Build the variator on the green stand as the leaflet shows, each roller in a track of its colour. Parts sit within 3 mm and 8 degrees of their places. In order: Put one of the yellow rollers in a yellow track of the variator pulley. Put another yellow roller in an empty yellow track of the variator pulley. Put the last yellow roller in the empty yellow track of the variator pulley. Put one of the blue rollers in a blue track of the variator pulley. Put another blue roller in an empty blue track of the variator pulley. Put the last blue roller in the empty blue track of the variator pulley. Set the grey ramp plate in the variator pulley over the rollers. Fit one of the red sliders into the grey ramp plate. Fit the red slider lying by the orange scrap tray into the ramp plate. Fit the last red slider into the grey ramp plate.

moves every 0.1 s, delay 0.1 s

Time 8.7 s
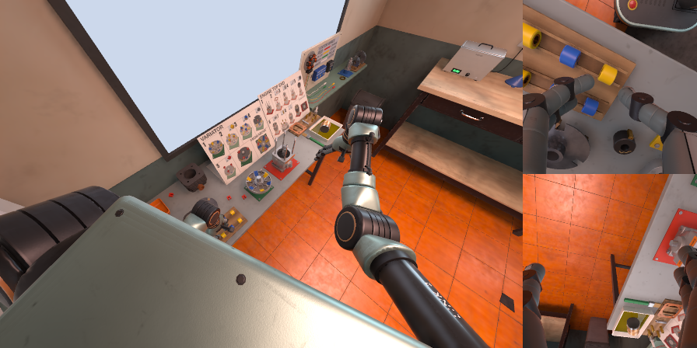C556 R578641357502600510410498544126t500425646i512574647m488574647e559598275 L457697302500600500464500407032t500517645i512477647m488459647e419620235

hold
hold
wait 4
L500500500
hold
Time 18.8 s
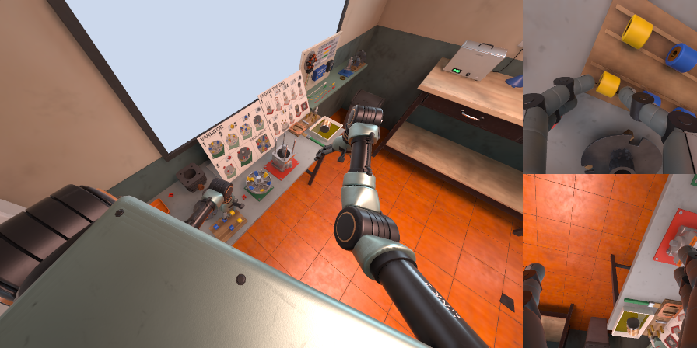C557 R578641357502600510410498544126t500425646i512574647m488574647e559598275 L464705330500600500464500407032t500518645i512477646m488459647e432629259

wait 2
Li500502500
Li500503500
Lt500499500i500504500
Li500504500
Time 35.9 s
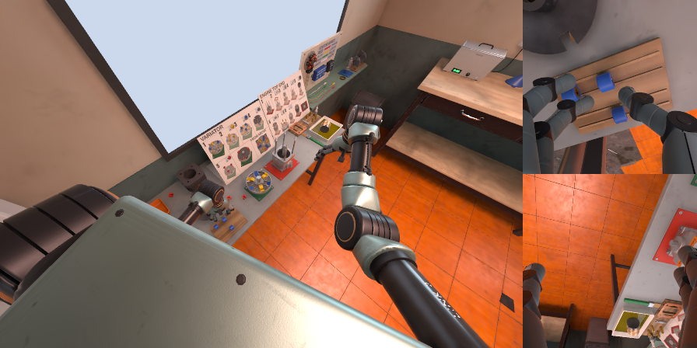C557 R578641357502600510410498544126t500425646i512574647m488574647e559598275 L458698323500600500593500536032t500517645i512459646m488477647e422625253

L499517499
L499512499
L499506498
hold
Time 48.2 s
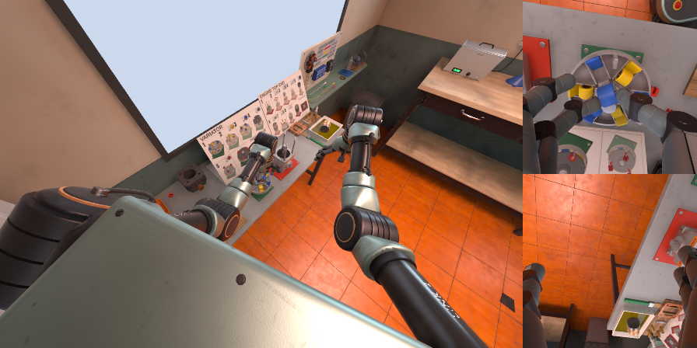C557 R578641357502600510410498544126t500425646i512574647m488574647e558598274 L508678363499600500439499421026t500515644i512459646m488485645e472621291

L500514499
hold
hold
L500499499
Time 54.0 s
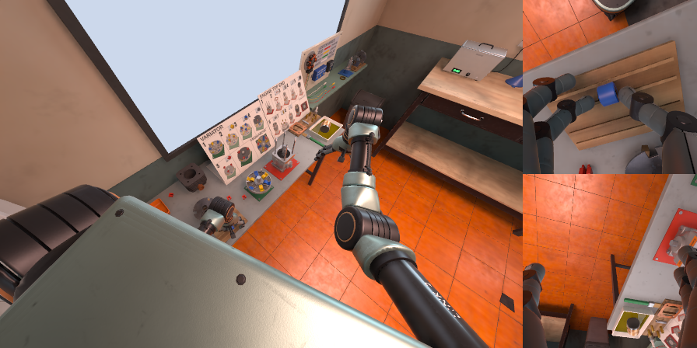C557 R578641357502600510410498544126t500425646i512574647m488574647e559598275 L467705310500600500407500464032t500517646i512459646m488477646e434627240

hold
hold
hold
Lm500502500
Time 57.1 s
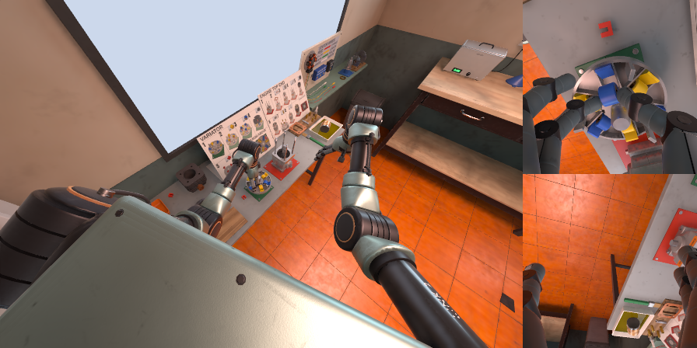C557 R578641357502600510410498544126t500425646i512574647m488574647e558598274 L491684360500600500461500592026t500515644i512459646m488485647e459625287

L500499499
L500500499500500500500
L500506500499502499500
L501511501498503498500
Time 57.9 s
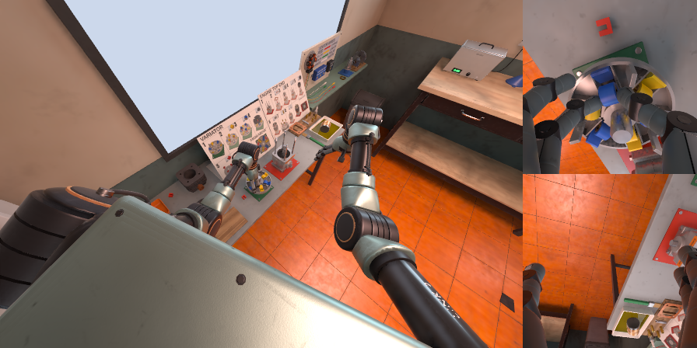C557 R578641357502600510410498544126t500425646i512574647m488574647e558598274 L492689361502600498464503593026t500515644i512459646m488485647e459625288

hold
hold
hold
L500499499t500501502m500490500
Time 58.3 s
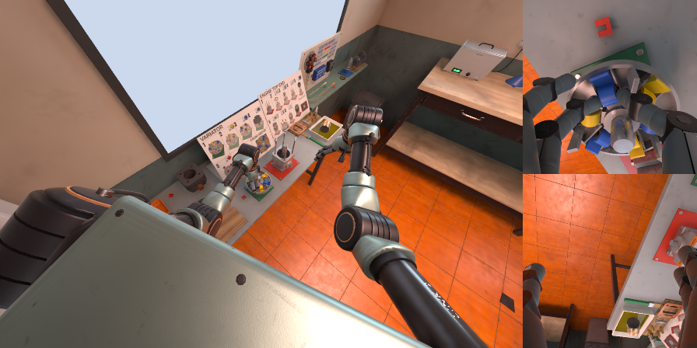C557 R578641357502600510410498544126t500425646i512574647m488574647e558598274 L492692361502600498465503594026t500515644i512459646m488485647e459625289

Lt500502503m500486499
Lt500502504m500487499
Lt500500501m500495500
Lt500499499m500502501
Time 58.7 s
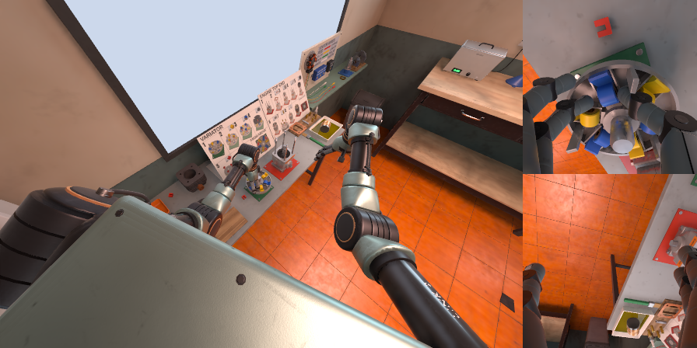C557 R578641357502600510410498544126t500425646i512574647m488574647e558598274 L492692361502600498465503593033t500517647i512459646m488474646e459625289

Lt500499496m500505501
Lt500499498
Lm500503500
Lt500500501
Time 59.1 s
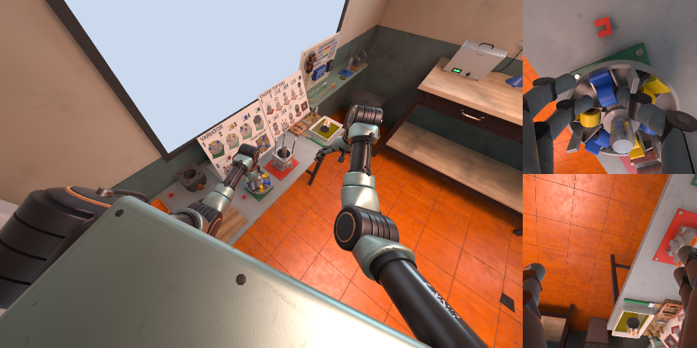C557 R578641357502600510410498544126t500425646i512574647m488574647e558598274 L492692361502600498465503593031t500515645i512459646m488476647e459625289

hold
hold
hold
L500496499
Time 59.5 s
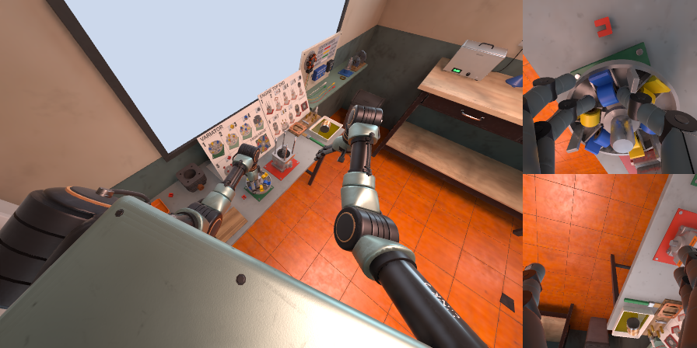C557 R578641357502600510410498544126t500425646i512574647m488574647e558598274 L492692361502600498465503593030t500516646i512459646m488478647e459625289

L500492500
L499483499
L497475498
L488472493
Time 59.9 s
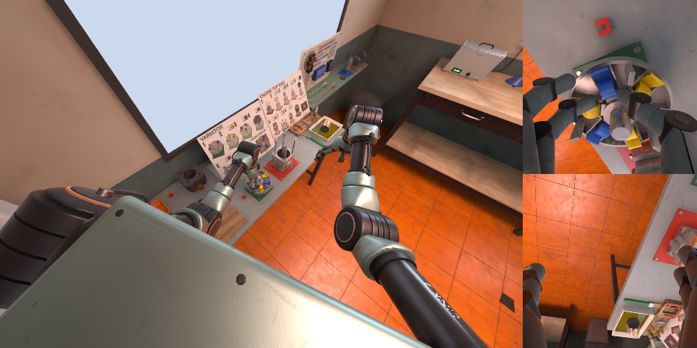C557 R578641357502600510410498544126t500425646i512574647m488574647e558598274 L491687361502600498465503593030t500515646i512459646m488478647e458625289

L475474488
L458481482500499500500
L446488478500498501500m500499500
L440495475
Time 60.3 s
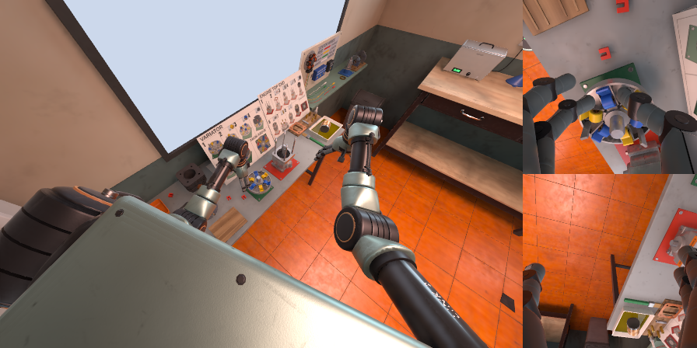C557 R577641357502600510410497544126t500425646i512574647m488574647e558598274 L478677355502600498464502593030t500515646i512459646m488478647e447627285

L440500474500499501500
L441503475501499501500
L441504475
L444506475500499500500
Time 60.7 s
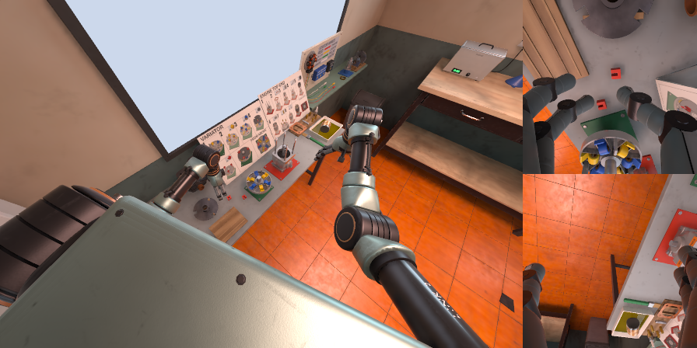C557 R578641357502600509410498544126t500425646i512574647m488574647e559598275 L452678345500600500462500593030t500515646i512459646m488477647e417622276

L450508478500498500500
L463510484
L477510490
L489506495
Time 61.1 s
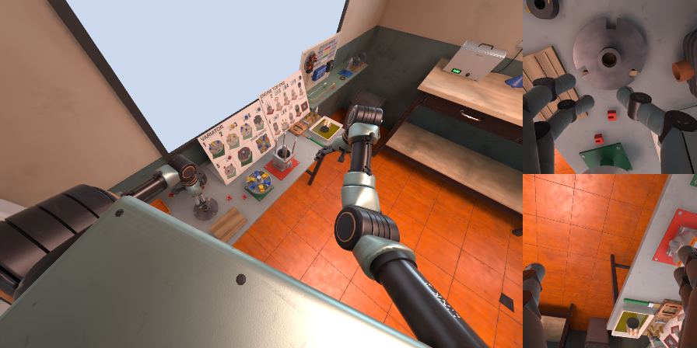C557 R578641357502600510410498544126t500425646i512574647m488574647e559598275 L433682337501600500460501592030t500515646i512459646m488477647e392604273

hold
L500499498
hold
L500500498t500513500i500514500m500496500
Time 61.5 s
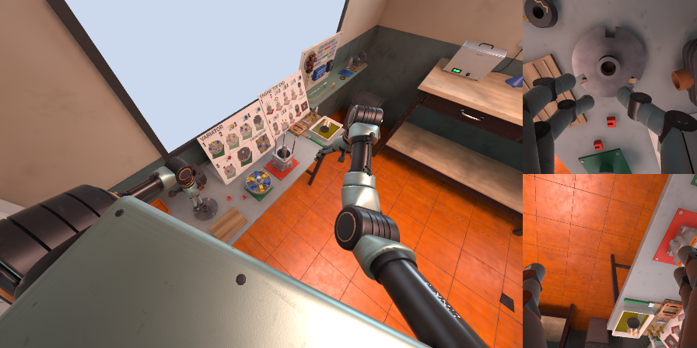C557 R578641357502600510410498544126t500425646i512574647m488574647e559598275 L431683336500600499460501592030t500515646i512459646m488477647e390602272

L501506498t500520500i500507500m500489500
L501513499
L502516499501500501500
L502516499
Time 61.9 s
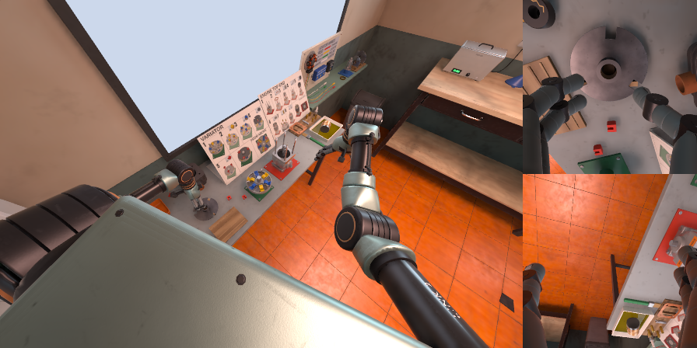C557 R578641357502600510410498544126t500425646i512574647m488574647e559598275 L431687336500600499460501592049t500533646i512467647m488468647e392605271

L501516498
L500517498
L501517498
L501516499
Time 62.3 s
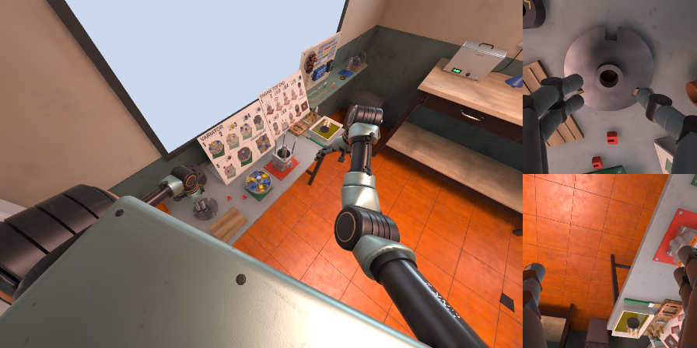C557 R578641357502600510410498544126t500425646i512574647m488574647e559598275 L431695336500600500460500592052t500535646i512466647m488466647e398611268

L501515499
L501516498
L500515499
L500513499
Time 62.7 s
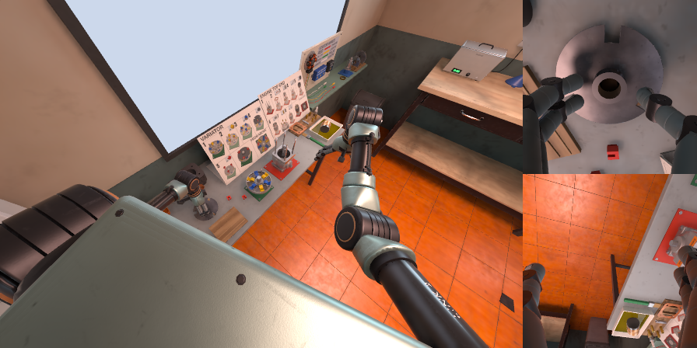C557 R578641357502600510410498544126t500425646i512574647m488574647e559598275 L431703336500600500460500592052t500535646i512466647m488466647e403615267

L500507499
L500501499
hold
hold
Lt500491500i500508500m500509500
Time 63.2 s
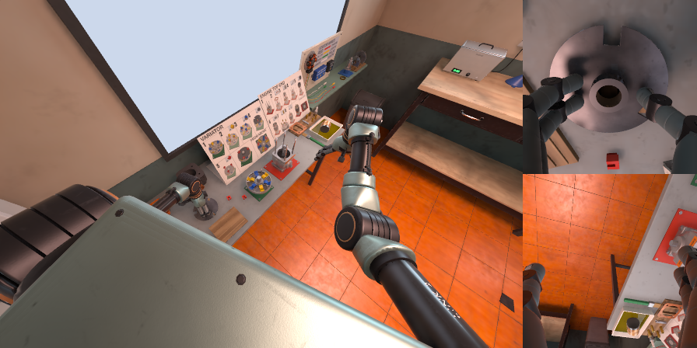C557 R578641357502600510410498544126t500425646i512574647m488574647e559598275 L431706336500600500460500592052t500535646i512466647m488466647e406617267

Lt500488500i500512500m500513500
Lt500494500i500504500m500504500
Lt500490497i500508498m500508498
Lt500479492i500516495m500516495
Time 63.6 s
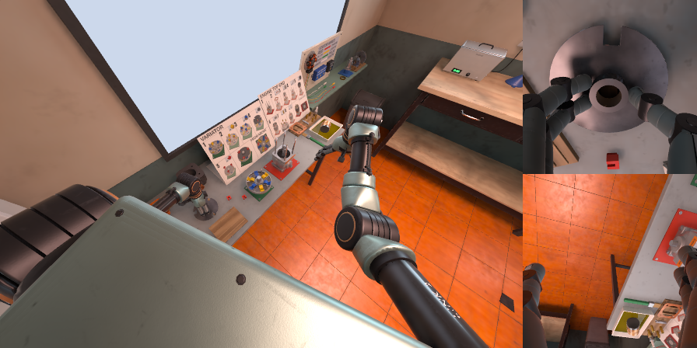C557 R578641357502600510410498544126t500425646i512574647m488574647e559598275 L431706336500600500460500592035t500527646i512474647m488474647e406617267

Lt500468485i500525491m500526490
Lt500468484i500525490m500527489
Lt500470486i500523492m500525491
L502492499t500477490i500518494m500520493
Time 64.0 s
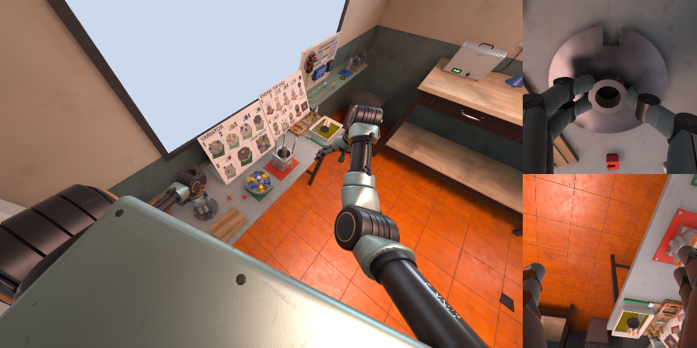C557 R578641357502600510410498544126t500425646i512574647m488574647e559598275 L431706336500600500460500592028t500523644i512478645m488477646e406617267

L504482500t500480493i500515496m500517495
L512473504t500481493i500514496
L524467510500501500500t500480492i500515495m500518494
L535466515500502500500t500478491i500517494m500520493
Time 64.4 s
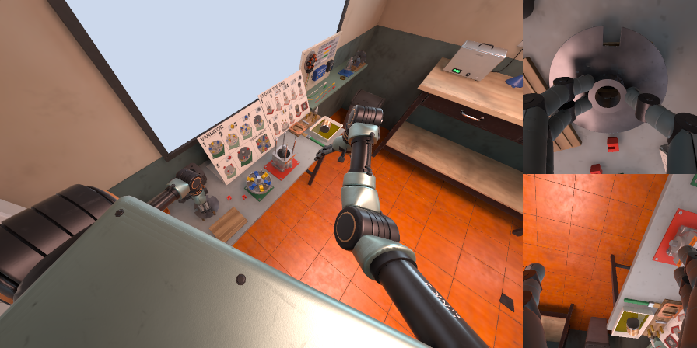C557 R578641357502600510410498544126t500425646i512574647m488574647e559598275 L435698338500600500461500592029t500523645i512477646m488476646e404615267

L542470518500503500500t500476490i500519494m500521493
L545474519t500475489i500520493m500522492
L546475520500502500500i500519493
L545477519500503500500t500476490i500518494m500521493
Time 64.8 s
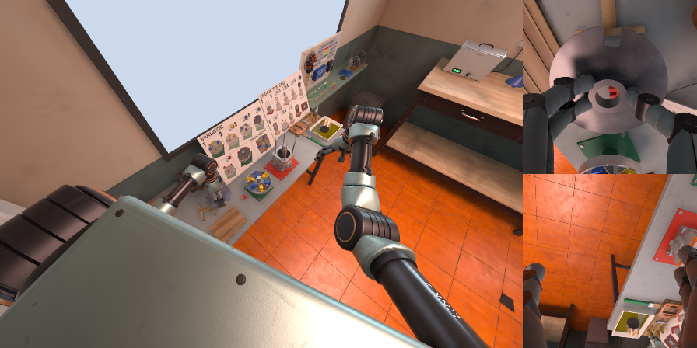C557 R578641357502600509410498544126t500425646i512574647m488574647e559598274 L453686346500600500464500593029t500523645i512478646m488477646e416622273

L546478520500503500500
L545480520501502500500
L547480520501502500500t500477491m500520493
L548482520500503500500
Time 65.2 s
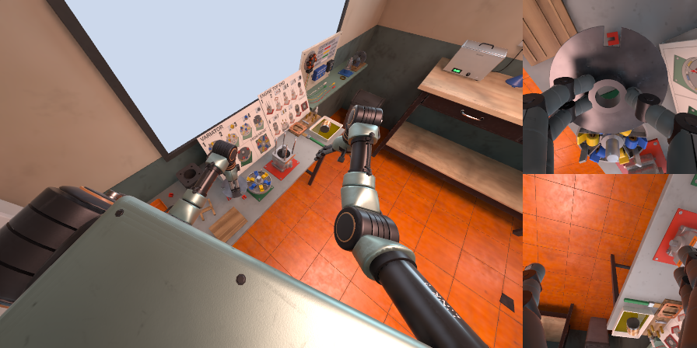C557 R578641357502600510410498544126t500425646i512574647m488574647e559598274 L472678355500600501467499595029t500523645i512478646m488477646e437627281

L548485520
L546491520501502500500
L542498518501502500500
L532506513
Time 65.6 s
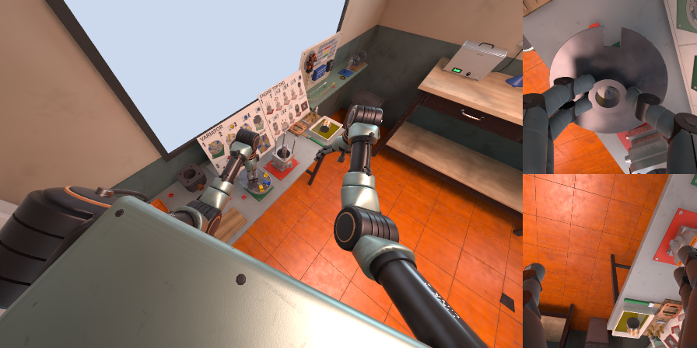C557 R578641357502600510410498544126t500425646i512574647m488574647e558598274 L492674364499600500471499596029t500523645i512478646m488477646e458624290

L518512507t500478491i500517494m500519493
L507512502
L502505500
hold
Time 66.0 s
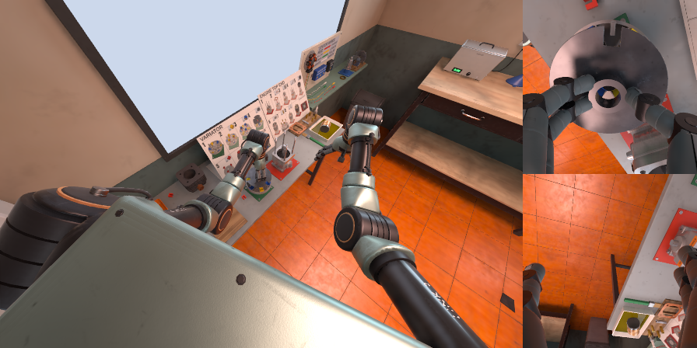C557 R578641356502600510410498544126t500425646i512574647m488574647e558598274 L499679367499600500471499596029t500523645i512478646m488477646e466621294

hold
L500498498500501500500
hold
hold
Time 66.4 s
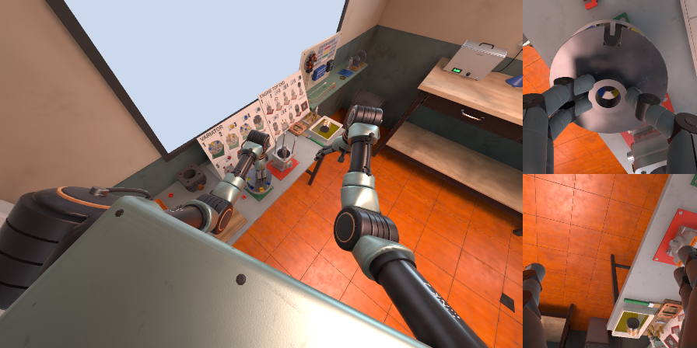C557 R578641357502600510410498544126t500425646i512574647m488574647e558598274 L499679367499600500472499596029t500523645i512478646m488477646e466621294

L498503499499499500500
L497509499498499500500
L497512499
L499511499
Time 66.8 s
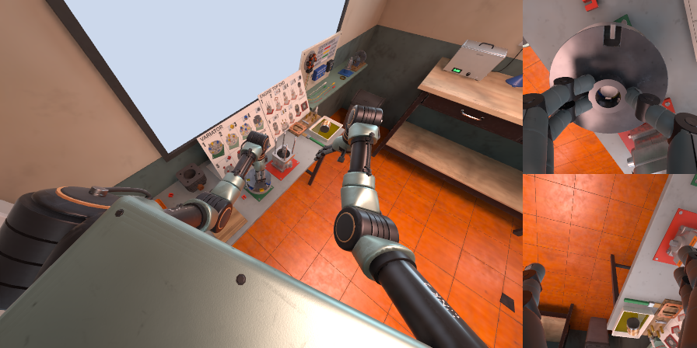C557 R578641357502600510410498544126t500425646i512574647m488574647e558598274 L499682368499600498471501596029t500523645i512478646m488477646e466620295

L500510499500499500500
L500508498
L500504498
hold
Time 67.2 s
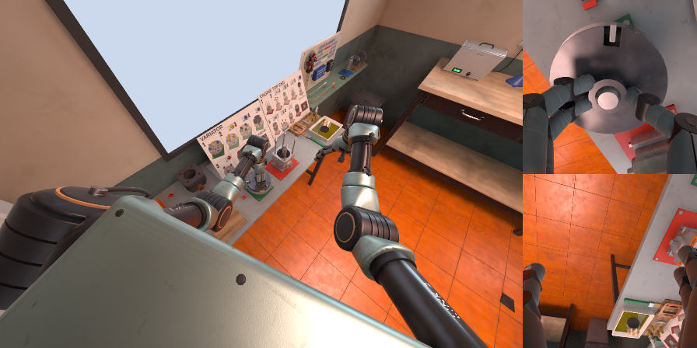C557 R578641356502600510410498544126t500425646i512574647m488574647e558598274 L499687368499600498470502595029t500523645i512478646m488477646e466620296

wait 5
L500497498
hold
hold
L500498498t500483494i500513496m500515495
Lt500494499i500505499m500505499
Lt500501500i500499500m500499500
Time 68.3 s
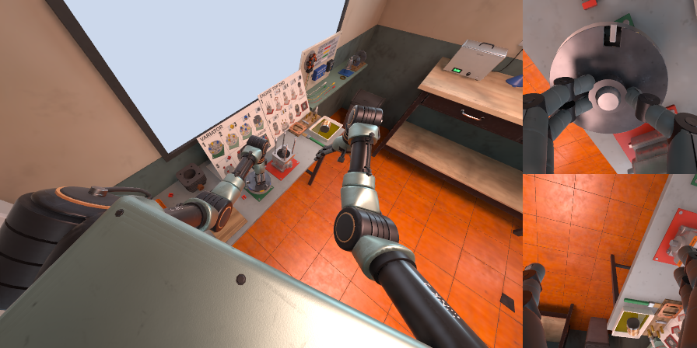C557 R578641356502600510410498544126t500425646i512574647m488574647e558598274 L499687367499600498470501595029t500523645i512478646m488477646e466620296

Lt500502500i500498500m500498500
Lt500503500i500497500m500497500
Lt500503500i500496500m500496500
L500499499t500505500i500495500m500495500
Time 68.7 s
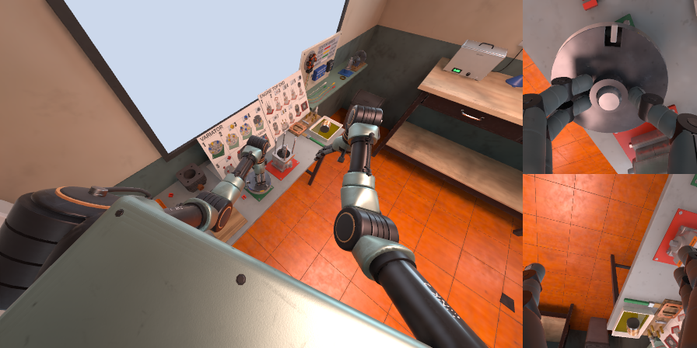C557 R578641357502600510410498544126t500425646i512574647m488574647e558598274 L499687367499600498470501595035t500527645i512475646m488474647e466620296

hold
Li500497500
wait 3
L500498499
L500492499
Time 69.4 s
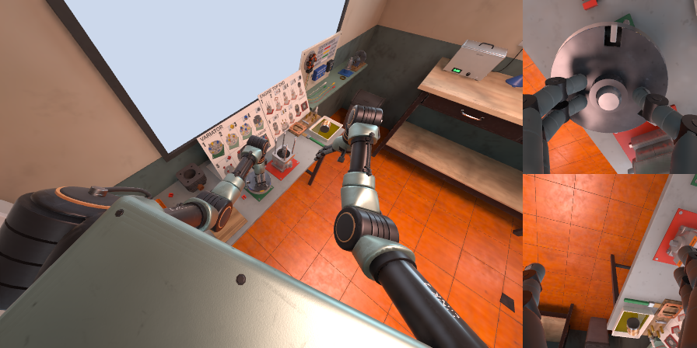C557 R578641357502600510410498544126t500425646i512574647m488574647e558598274 L499687368499600498470502595045t500531645i512470646m488470647e466620296

L499485499
L496478497
L491475494500499500500
L479480490500497500500
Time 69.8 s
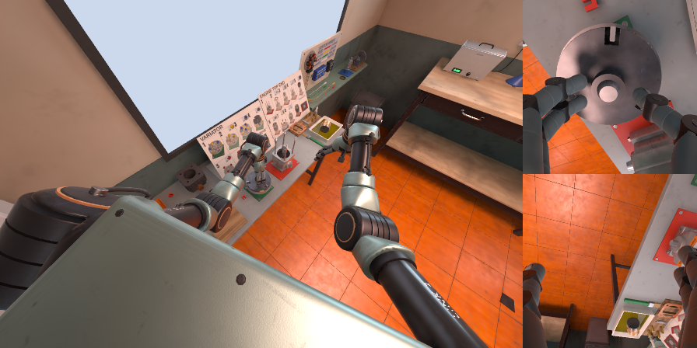C557 R578641357502600510410498544126t500425646i512574647m488574647e558598274 L498682367500600498470501595045t500531645i512470646m488469647e465621295

L466490485500495500500
L455501480500493500500
L449509478500492500500
L448516478501491500500
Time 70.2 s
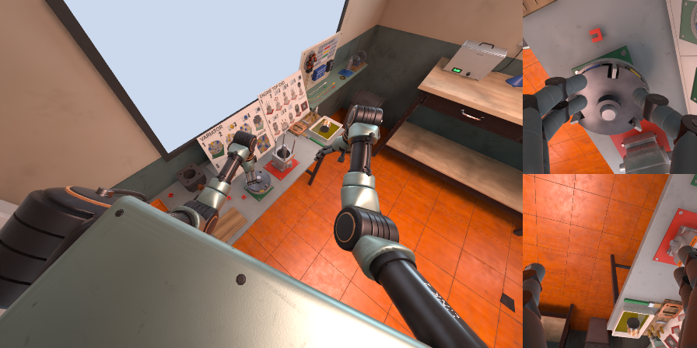C557 R578641357502600510410497544126t500425646i512574647m488574647e558598274 L484677362500600499464501593045t500531645i512470646m488469647e453625289

L452521479501491500500
L460528482500492500500
L470531487500494500500
L482528492500496500500
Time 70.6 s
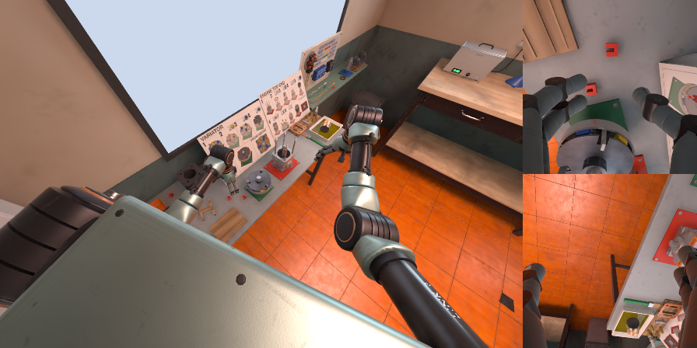C557 R578641357502600510410498544126t500425646i512574647m488574647e559598275 L464687354500600500452500588045t500531645i512470646m488469647e433626280

L493522496501497500500
L499512498
hold
hold
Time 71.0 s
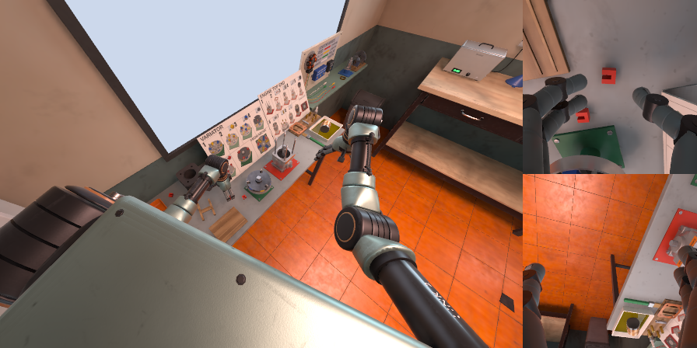C557 R578641357502600510410498544126t500425646i512574647m488574647e559598274 L459697352500600500448500585045t500531645i512470646m488469647e430626278

hold
L500507499t500496500i500504500m500504500
L501516499t500495500m500505500
L502519499499500500500i500504500m500505500
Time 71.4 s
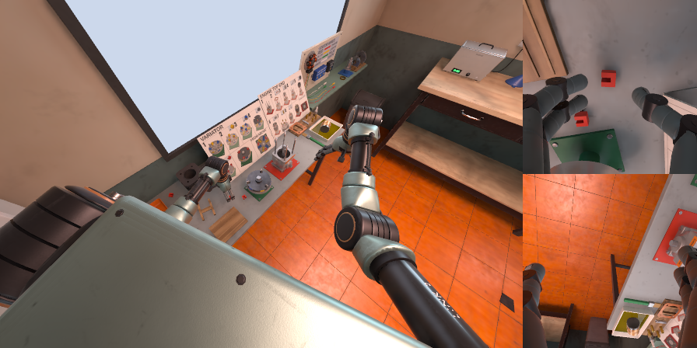C557 R578641357502600510410498544126t500425646i512574647m488574647e559598275 L459699352500600500448500585041t500530645i512472646m488471647e431626278

L502519499t500495500i500504500m500505500
L501515499t500496500i500504500m500504500
L500511499t500492498i500506499m500506498
Lt500499500i500502500m500502500
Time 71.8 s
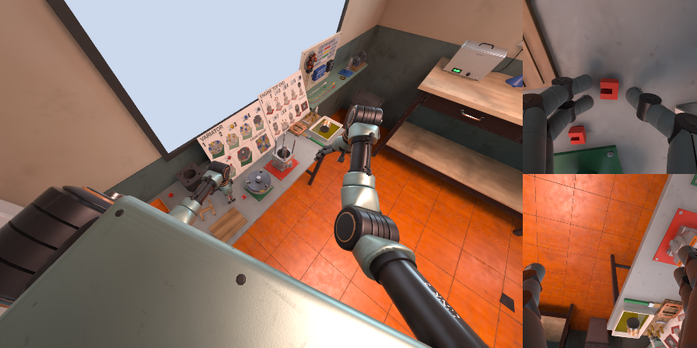C557 R578641357502600510410498544126t500425646i512574647m488574647e559598274 L459707352500600499448501585030t500524645i512476646m488477647e434627279

L500500498t500492497i500506498m500507498
Lt500502501i500500501m500499501
Li500499501
Lt500497502i500503501m500503501
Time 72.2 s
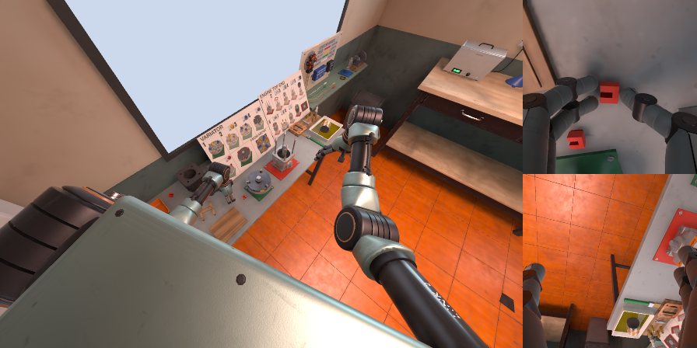C557 R578641357502600510410498544126t500425646i512574647m488574647e559598275 L459708352500600499448501585023t500520644i512480646m488480646e435627279

hold
hold
Lm500502500
Lt500498500
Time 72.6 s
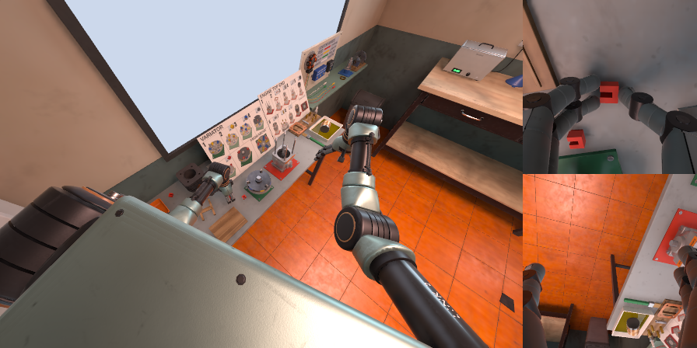C557 R578641357502600510410498544126t500425646i512574647m488574647e559598275 L459708352500600499448501585017t500517646i512483646m488483647e435627279

Lt500497499m500502500
Li500502500
Lt500496498i500503500m500503499
Li500504500
Li500505499m500504498
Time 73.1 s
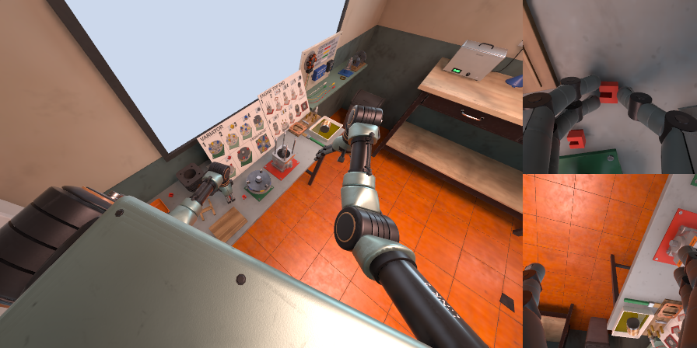C557 R578641357502600510410498544126t500425646i512574647m488574647e559598275 L459708352500600499448501585015t500516645i512483647m488483647e435627279

Li500505499
Li500505498
Lt500496499
L501497499
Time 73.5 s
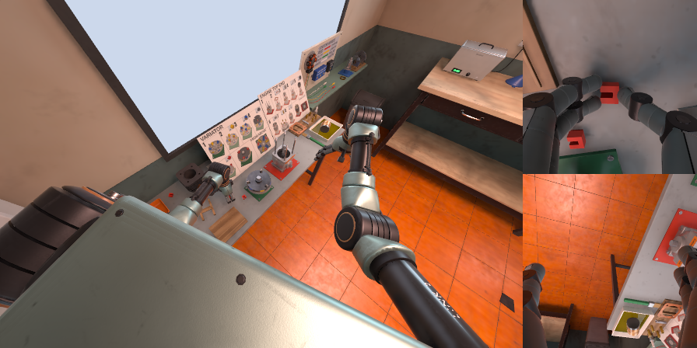C557 R578641357502600510410498544126t500425646i512574647m488574647e559598275 L459708352500600499448501585015t500516645i512484647m488484646e435627279

L501486500500496501500
L502473501500489501500
L506465503501479500500
L511462505501470500500
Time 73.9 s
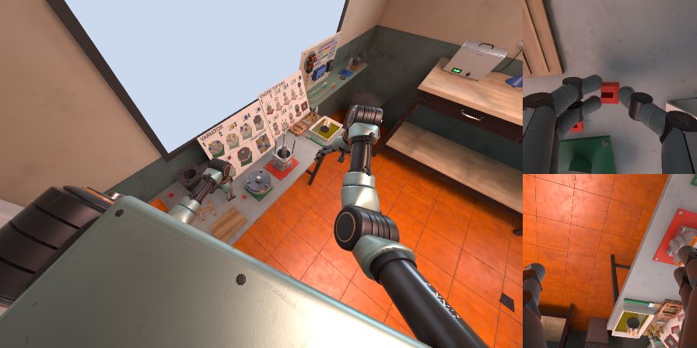C557 R578641357502600510410498544126t500425646i512574647m488574647e559598274 L460701352500600500438500578015t500516646i512485647m488484646e433627279

L516465509500465500500
L520469512500463500500
L522476513500464500500
L523479514500464500500
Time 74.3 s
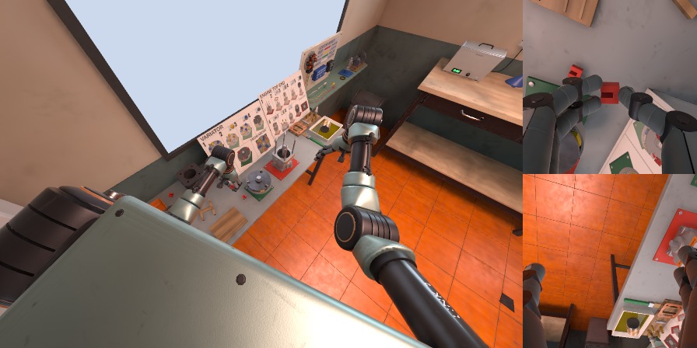C557 R578641357502600510410498544126t500425646i512574647m488574647e559598275 L467687357500600500407500537015t500516646i512485647m488484646e436626282

L523483514500465500500
L524485514500465500500
L525486515500464500500
L526487516501463500500
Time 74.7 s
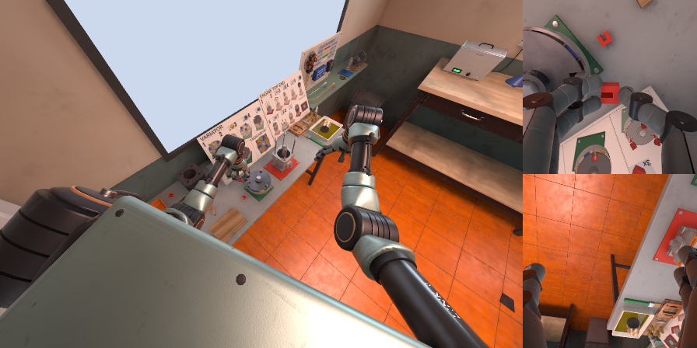C557 R578641357502600510410498544126t500425646i512574647m488574647e559598274 L477680364500600500401500485015t500516646i512485647m488484646e446625289

L526489516501463500500
L527490517500464500500
L528492518500464500500
L529494518501464500500
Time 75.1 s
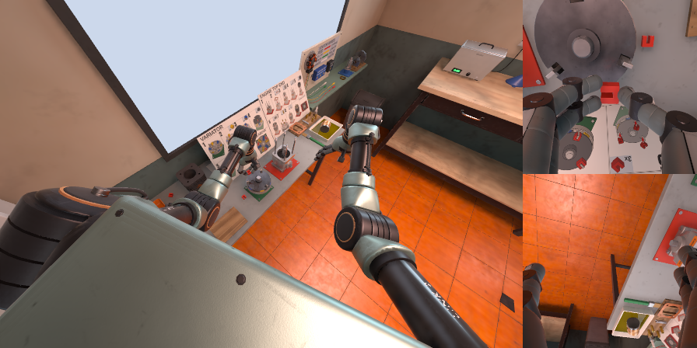C557 R578641357502600510410498544126t500425646i512574647m488574647e558598274 L489676371499600500423499436015t500516646i512485647m488484646e457621296

L530501519501464500500
L529507518501467500500
L520514512501474500500
L511517506501482499500
